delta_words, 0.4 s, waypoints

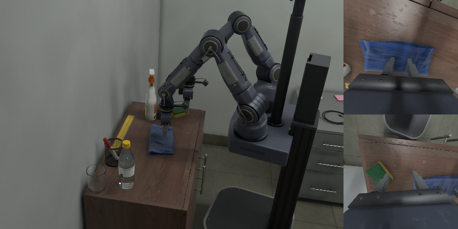R 125 1026 1817, -1 100 0, 3 0 -100, 64. L 21 1064 1629, 0 100 -1, 3 -1 -100, 35. Camera 1124, 3 51 86, 100 -5 0

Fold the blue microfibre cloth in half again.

R left 12 up 32 away 85 tipaway 0 open 46 L left 18 down 3 away 75 tipaway 0 open 1
